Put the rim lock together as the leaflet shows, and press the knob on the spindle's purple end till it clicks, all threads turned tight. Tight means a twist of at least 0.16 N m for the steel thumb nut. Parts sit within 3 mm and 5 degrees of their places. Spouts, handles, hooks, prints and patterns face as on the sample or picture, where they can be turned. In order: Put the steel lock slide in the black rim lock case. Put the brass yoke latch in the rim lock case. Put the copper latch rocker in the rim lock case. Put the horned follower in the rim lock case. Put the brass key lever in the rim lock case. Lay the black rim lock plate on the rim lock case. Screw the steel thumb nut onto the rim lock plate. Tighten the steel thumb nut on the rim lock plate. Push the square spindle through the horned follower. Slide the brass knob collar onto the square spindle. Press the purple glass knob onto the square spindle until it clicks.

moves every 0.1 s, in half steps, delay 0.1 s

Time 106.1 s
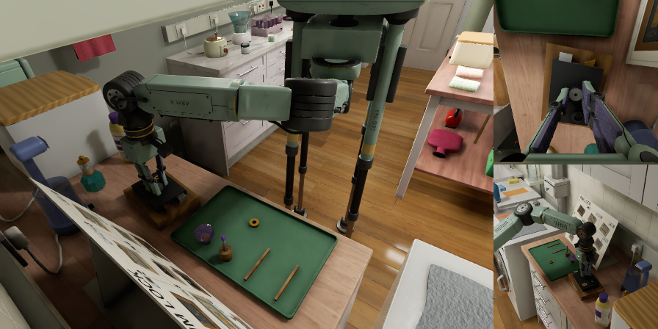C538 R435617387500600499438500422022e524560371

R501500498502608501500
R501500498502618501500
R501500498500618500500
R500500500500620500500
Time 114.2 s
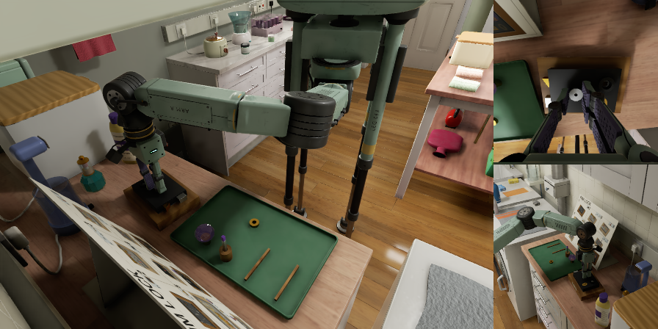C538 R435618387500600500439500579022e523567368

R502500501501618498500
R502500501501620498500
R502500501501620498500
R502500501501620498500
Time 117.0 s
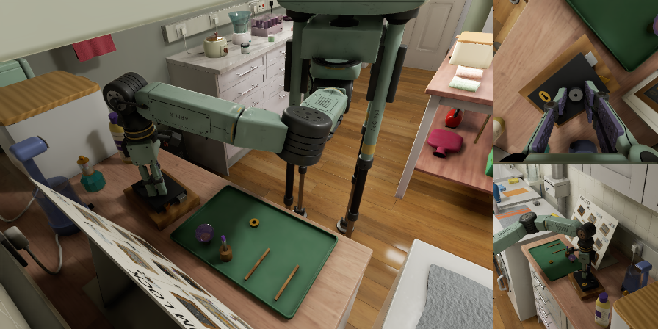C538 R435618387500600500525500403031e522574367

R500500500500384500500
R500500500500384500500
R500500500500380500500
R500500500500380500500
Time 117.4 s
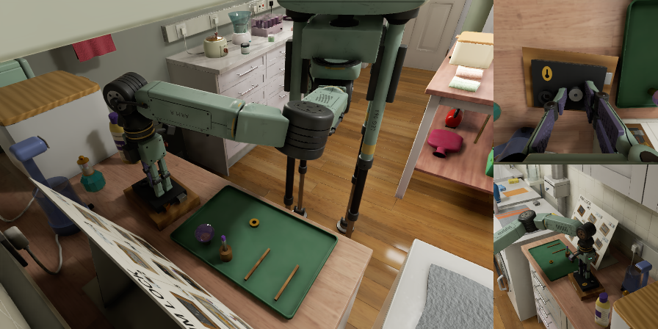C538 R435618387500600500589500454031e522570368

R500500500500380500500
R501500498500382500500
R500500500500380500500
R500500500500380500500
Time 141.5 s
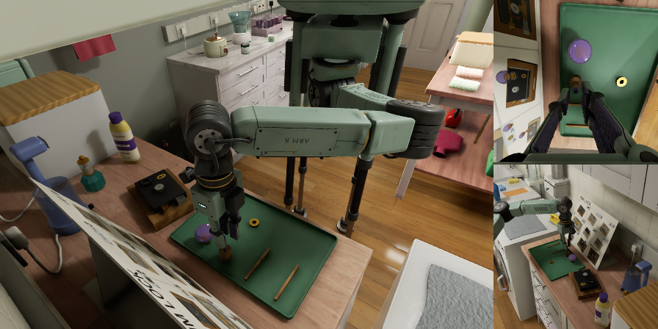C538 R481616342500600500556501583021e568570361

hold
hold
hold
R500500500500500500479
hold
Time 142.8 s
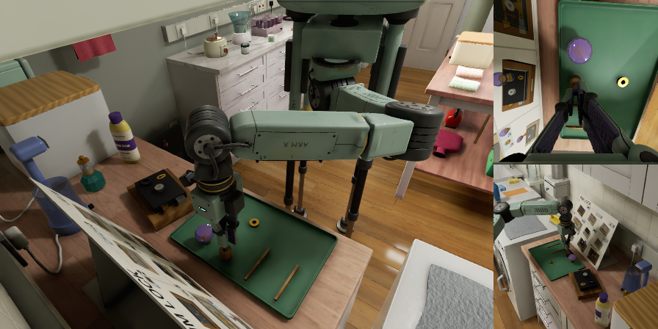C538 R481617342500600500557500582006e568571361

R500488500
R500472500
R498452503
R493440507
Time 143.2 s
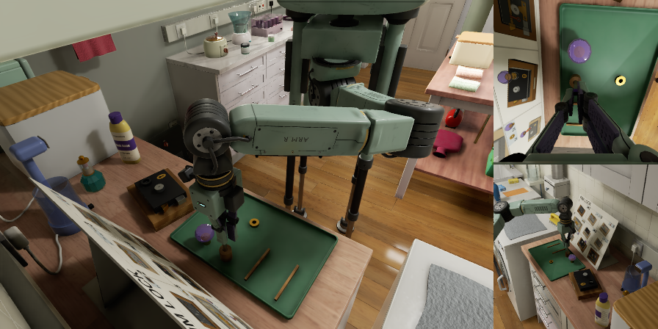C538 R481612342500600500557500582006e567568362

R478446522500502500500
R461464537500504500500
R443480553500504500500
R431488567500506500500
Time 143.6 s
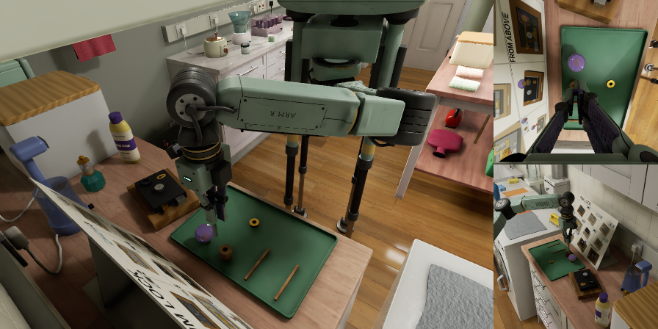C538 R473603350500600500559500581006e560563363

R425490573500508500500
R425490573500508500500
R424492575502506501500
R423492576501506503500
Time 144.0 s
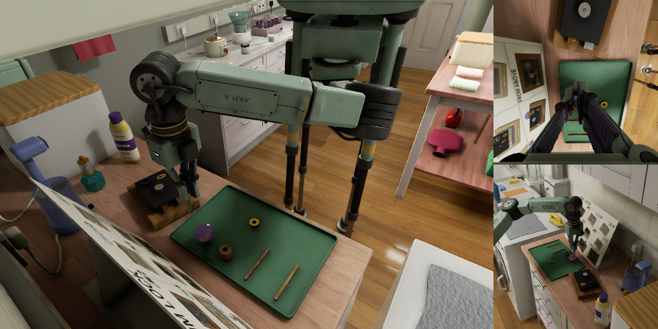C538 R457601366501600500563499578006e545561364

R423490573499506502500
R424490572500508500500
R425492573500508500500
R428492570499506502500
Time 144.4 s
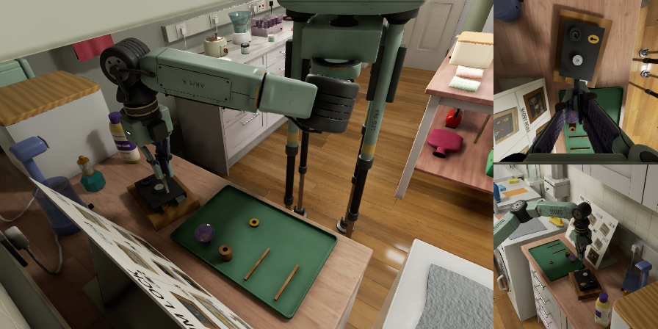C538 R443599379501600500567499575006e532559368

R432494563501506503500
R440496554501506503500
R454504534
R462510518500502500500
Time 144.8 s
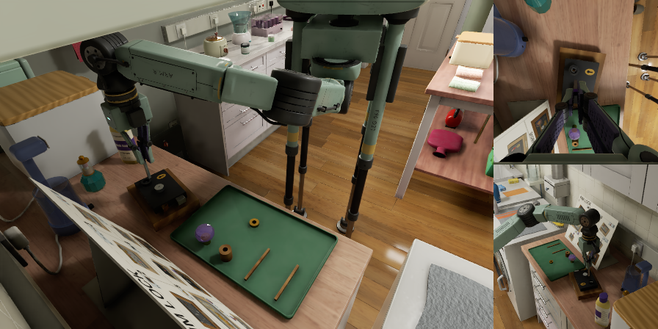C538 R428599393500600500570500572006e514558376

R474514502500502500500
R487514494
hold
R499502497
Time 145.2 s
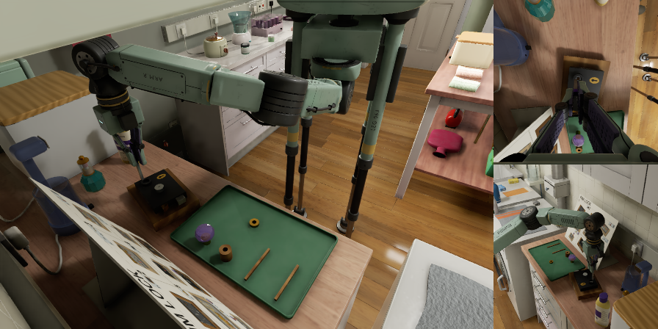C538 R424601392500600500570500571006e511559378

hold
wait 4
R502500501500504500500
R503500502500510500500
R504500505500514500500
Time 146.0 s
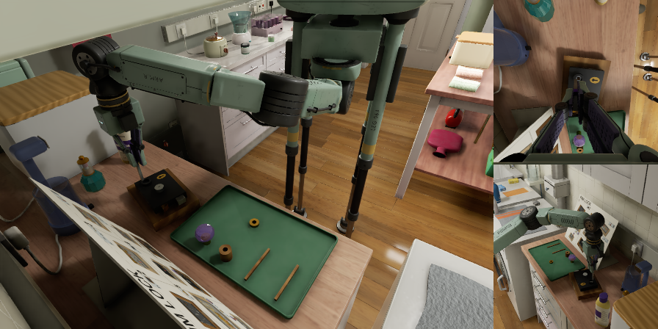C538 R424601393500600500572500570006e511560377

R504500505501516498500
R504500505501516498500
R502500504500510500500
R502500501500504500500
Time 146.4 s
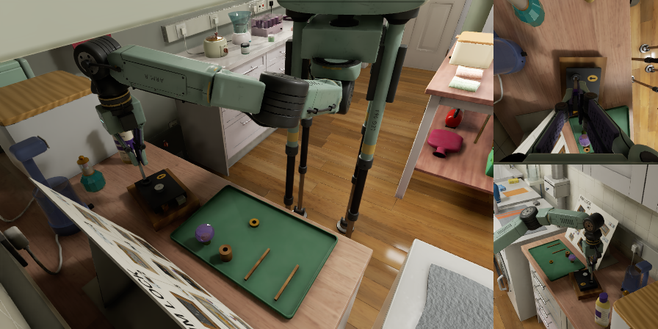C538 R425601394500600500579500561006e512560377

hold
hold
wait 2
R500502500
R500504500
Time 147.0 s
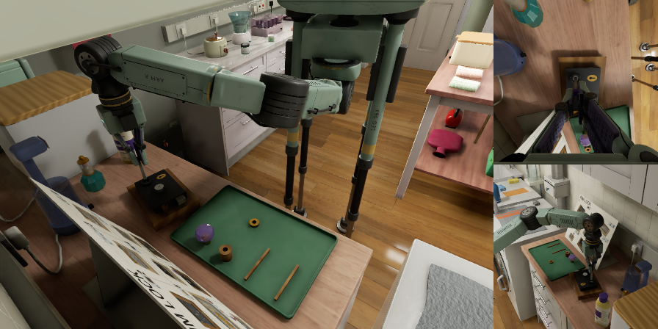C538 R425601394501600500580499561006e512560377

R500508500501502503500
R500510500
R501510498
R500510500
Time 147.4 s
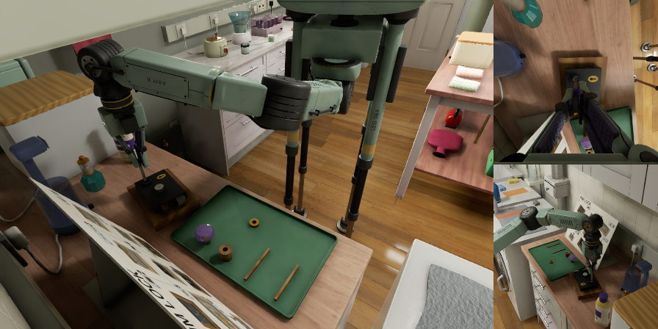C538 R425603393499600500580500560006e512561376

R500510500
R500510500
R500512500
R500512500
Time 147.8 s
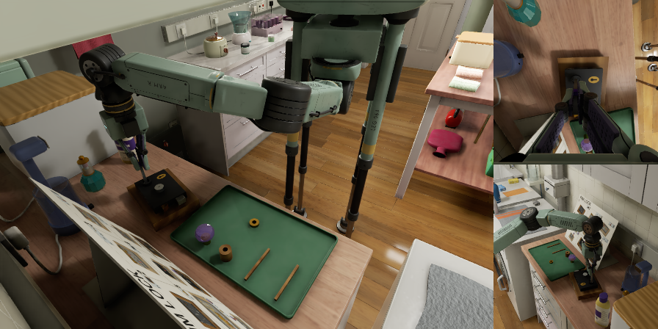C538 R425606393499600500580500560006e513562376

R500512500
R500510500
R500510500
R500510500
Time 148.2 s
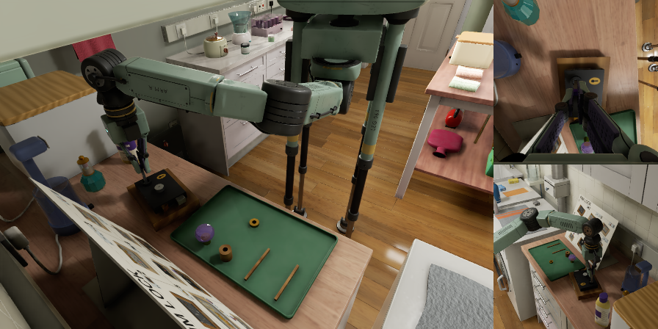C538 R425608393499600501580500560006e513563375

R500510500
R500510500
R500510500
R500510500
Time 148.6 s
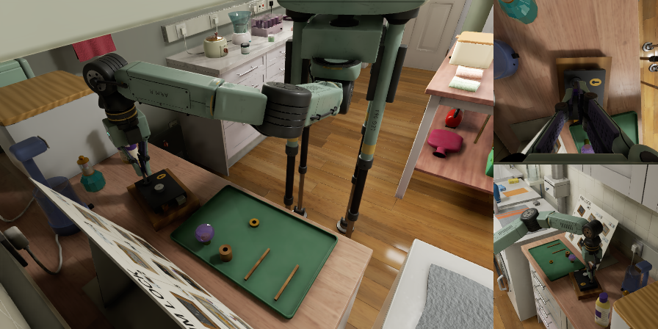C538 R425610393499600500580500560006e513565375

R500510500
R500510500
R500510500
R500510500
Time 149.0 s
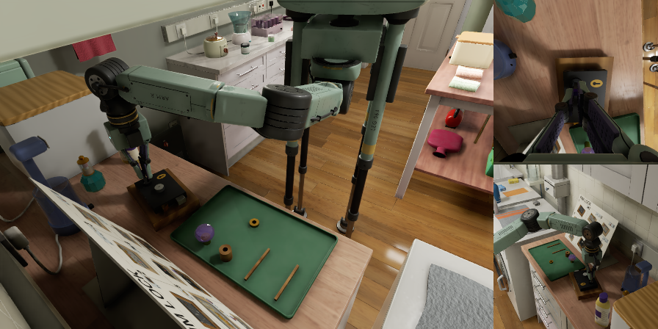C538 R425612393499600500580500560006e513566374

R500512500
R502512501
R502510501
R500508500
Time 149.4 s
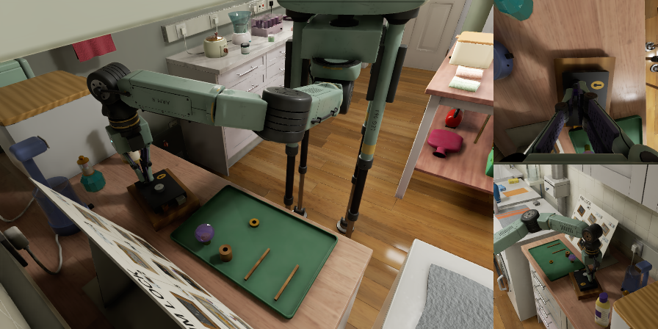C538 R425615394499600500580500560006e513566374

R498506499
hold
hold
hold
R500500500500500500510
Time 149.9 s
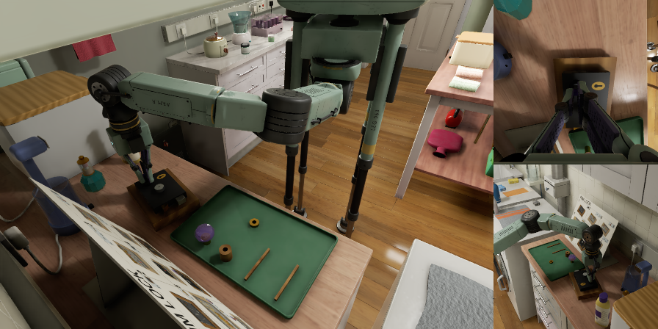C538 R425616394499600501580500560006e513567374

hold
hold
hold
hold
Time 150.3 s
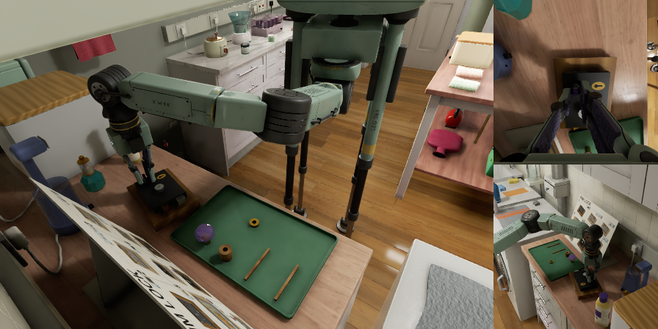C538 R425616394499600501580500560016e513567374

hold
hold
hold
hold
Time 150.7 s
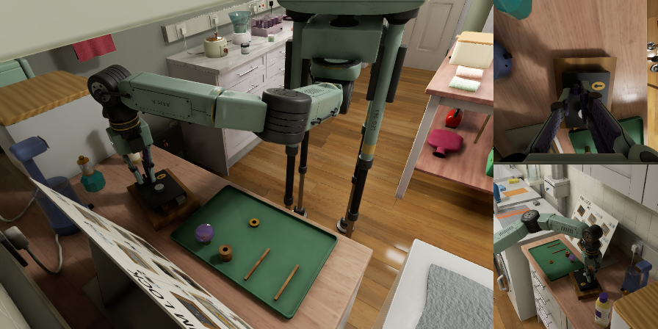C538 R425616394499600501580500560016e513567374

hold
R500488500
R502472501500500500519
R508458498
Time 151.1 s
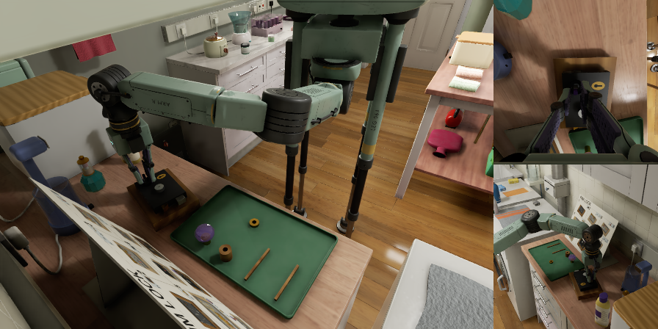C538 R425615393499600501580500560016e513567374

R516454494
R537474484
R559500477
R579520468
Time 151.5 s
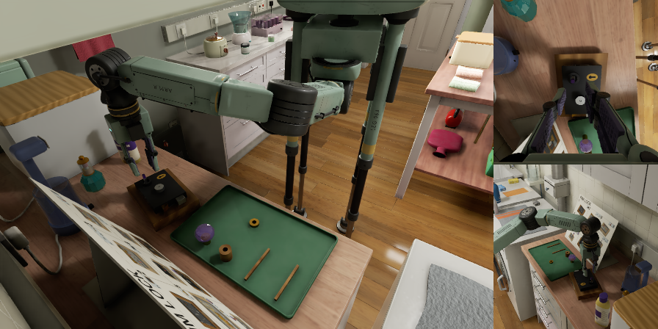C538 R429607392499600500580500560035e517563373

R593528461
R600532458
R599532460
R600534461
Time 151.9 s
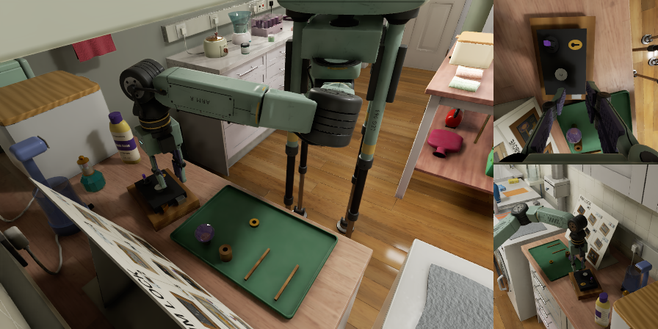C538 R451613383499600500580501560035e542566363

R600534461
R600532458499498497500
R597532459e601526495
R599532460e603532501
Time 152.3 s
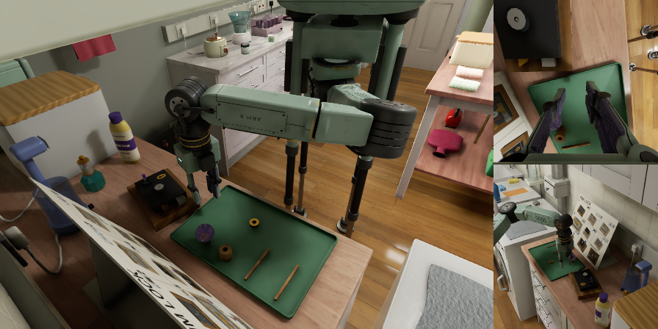C538 R472620375499600500580501560035e564571361

R592530463
R580526466500500500500
R563522474
R544514484
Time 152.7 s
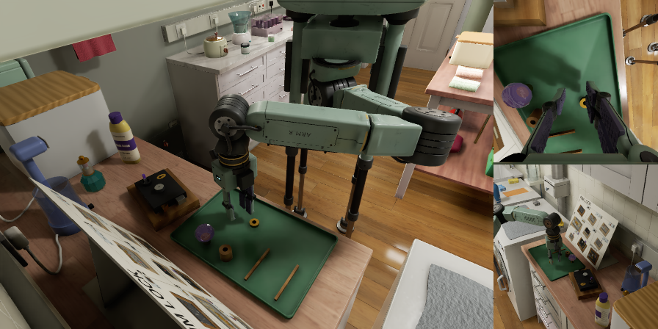C538 R490626367499600500580501561035e582576363

R527508489
R512504493
R504502498
hold
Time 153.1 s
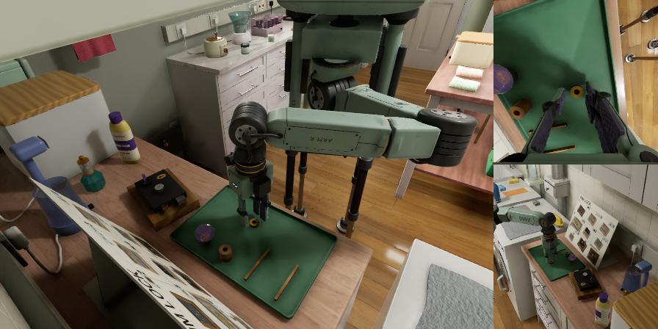C538 R495628365499600500580501561035e586577364

hold
hold
R500506500
R502514501
R502516501501498498500
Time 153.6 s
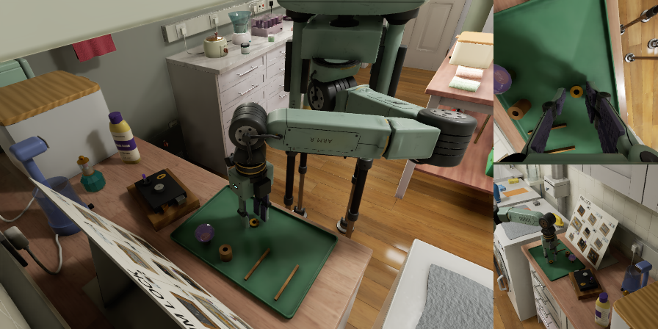C538 R496629365499600500580501561035e586577364

R502512501
R500506500
hold
hold
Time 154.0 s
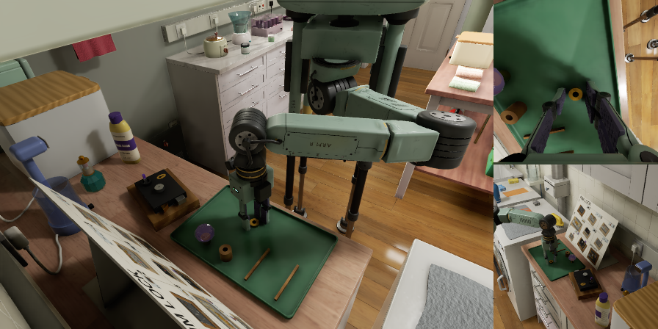C538 R496631365500600500579500561035e586578364

R500500500500500500484
hold
hold
hold
hold
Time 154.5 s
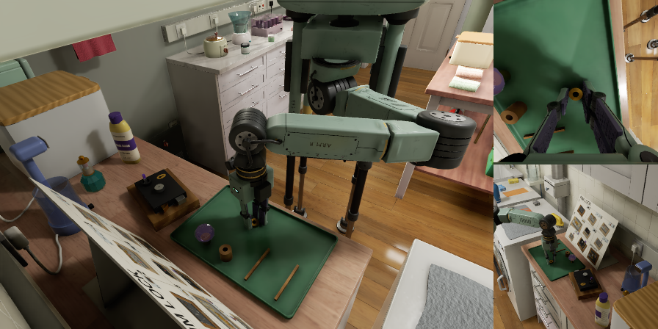C538 R496631365500600500579500561023e586578364

hold
R500500500500500500496
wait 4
R500488500
R496474502
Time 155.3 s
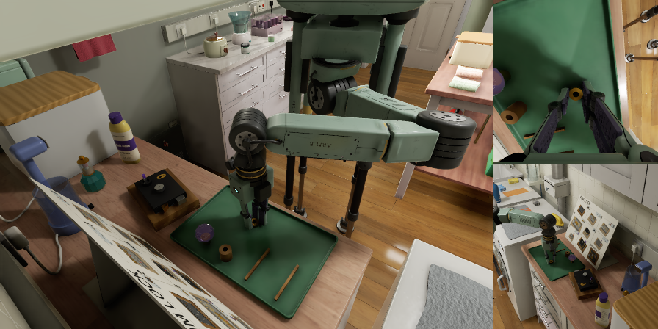C538 R496631365500600500579500561022e586578364

R480466508
R461468515
R435470526
R415472535
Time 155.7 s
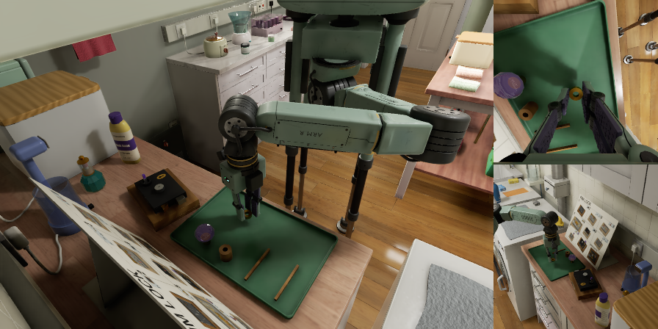C538 R488623369500600500579500561022e577573362

R404474540
R400476542
R401476540
R403474541
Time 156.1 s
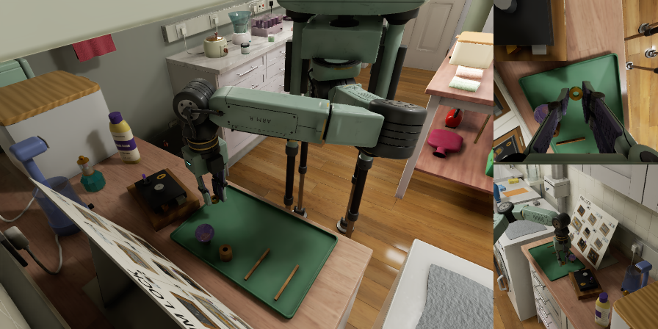C538 R467618377501600500579499561022e554568361

R403474541
R404474540
R401474540
R401474540
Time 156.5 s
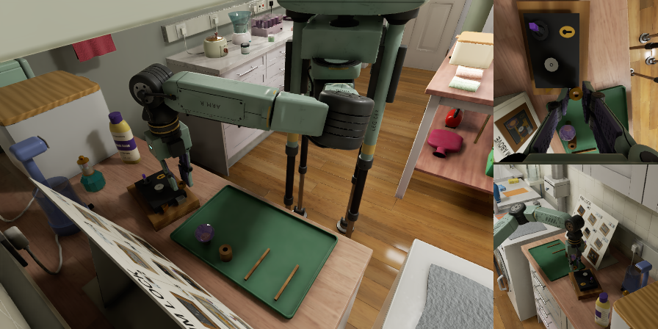C538 R448613385501600501579499561022e538565364

R408478537
R419482532
R433490525
R452498518
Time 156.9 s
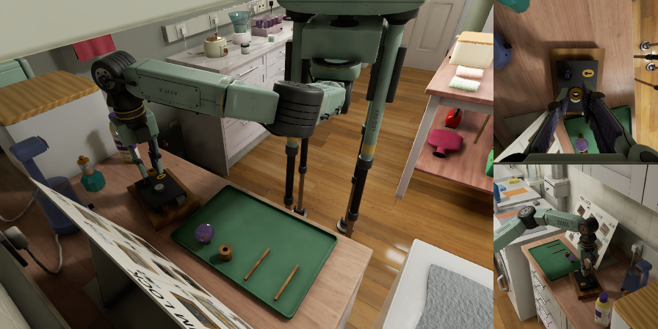C538 R428608393501600501579499561022e515563374

R472508510
R488514504
R496512499500500500500
hold
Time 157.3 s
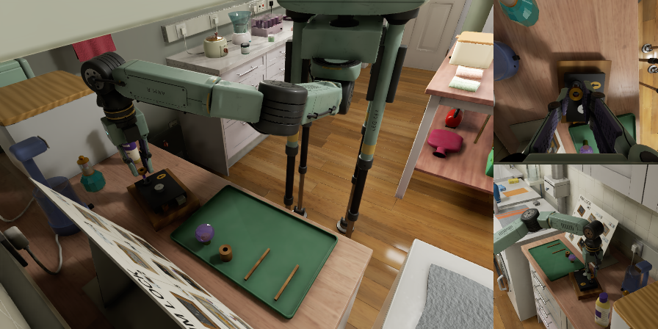C538 R424610395500600500579500561022e511564376

R500500500
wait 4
R500502500
R501506498
R501510498502502501500
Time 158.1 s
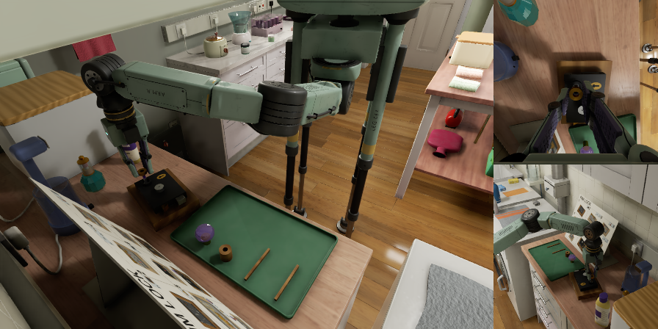C538 R424611395500600500579500561022e511564376

R501510498
R500510500500500500500
R502512501
R502512501
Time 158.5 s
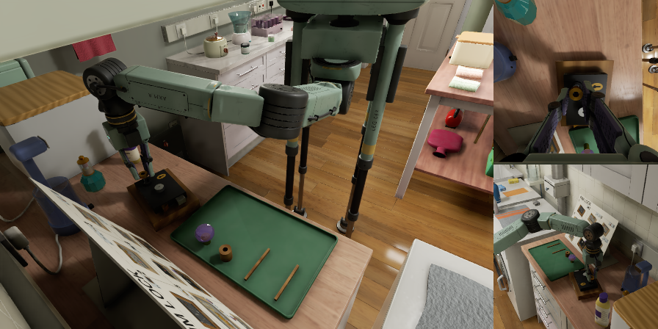C538 R424613395500600501579500561022e511565375

R501512498
R500512500
R500512500
R500510500
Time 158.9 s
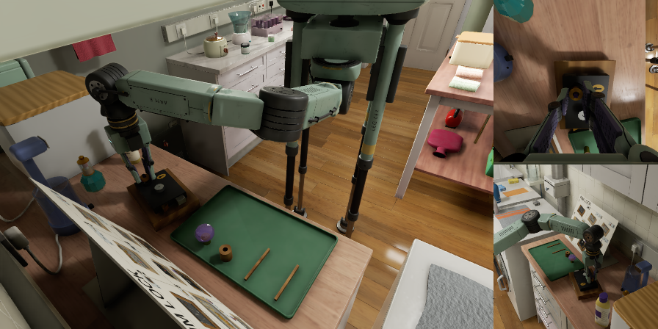C538 R424615395500600501579500561022e512566375

R500510500
hold
R500502500
hold
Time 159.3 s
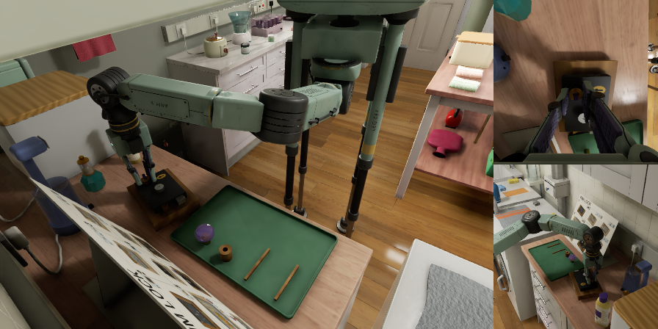C538 R424617395500600501579500561022e512567374

hold
R500502500500500500510
R500502500500500500508
hold
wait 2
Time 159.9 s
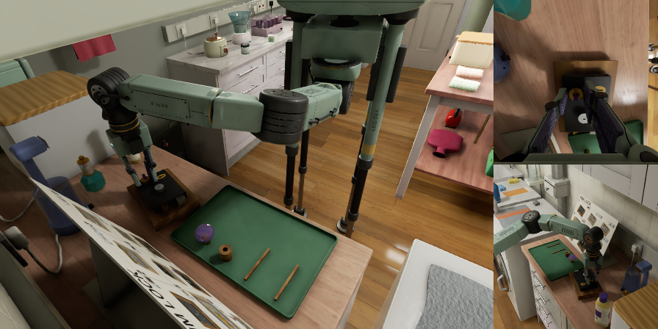C538 R424617395500600501579500561030e512567374

hold
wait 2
R500488500
R503476499500500500528
R510470492
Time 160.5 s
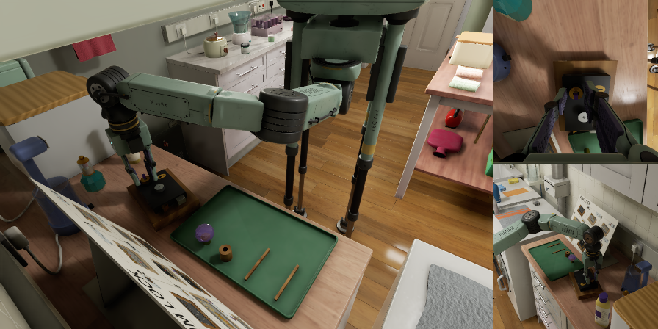C538 R425615395500600501579500561031e512566375

R519474482
R536488464
R554498447
R567504434
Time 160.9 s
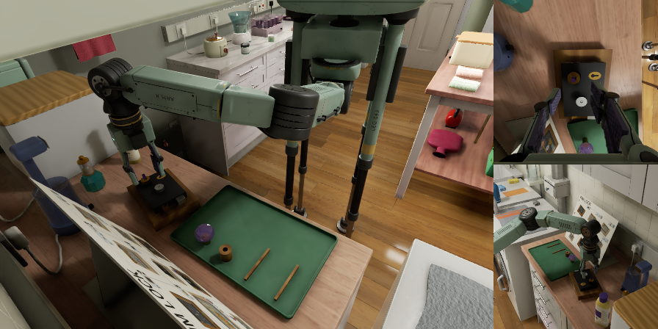C538 R432612387500600500579500561059e520565371

R571506432500500500500
R572506430
R576506428
R576506428
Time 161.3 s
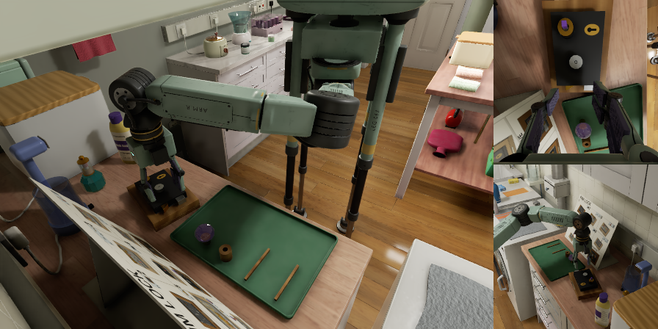C538 R448613372499600500579500561058e537566364

R571506432
R569506433
R560508442
R548512453
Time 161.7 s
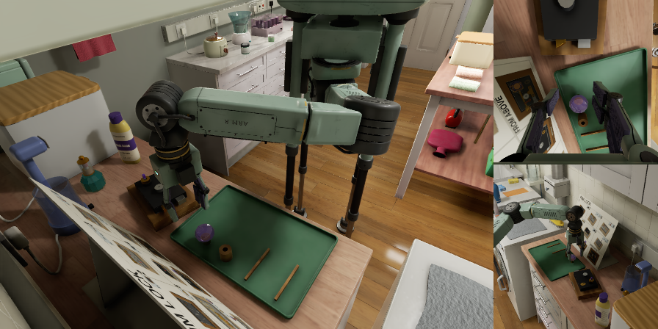C538 R461614360500600501579500561058e549567362

R538516465498500499500
R523518479
R508516491
R501510498
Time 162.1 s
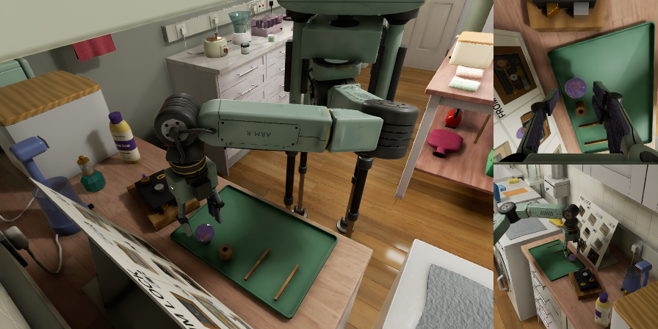C538 R468618353500600500580500561058e557570361

R500504500
hold
R500500500
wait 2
R500510500
R500520500
